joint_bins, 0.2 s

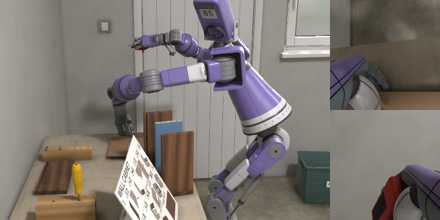R joints 77 65 -25 133 25 -75 -14, 557 -324 391, 67 -66 -34, 73 66 16, 33, tips -2 22 121, 24 65 124, 6 74 126, -14 67 122. L joints 113 21 -107 67 101 -72 -3, 514 99 33, -52 38 -76, -46 63 63, 40, tips 15 -19 124, 21 -74 125, 5 -75 125, -12 -75 122. Torso joints 389. Base. Camera 2 2107 791, 16 -94 -29, -99 -17 -1

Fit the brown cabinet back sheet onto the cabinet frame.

128 128 128 128 128 128 128 48 128 128 128 128 128 128 128 128 128 128 128 128 130 121 127 119 131 115 126 107 128 128 128 128 128 128 128 128 128 128 128 128 128 128 128 128
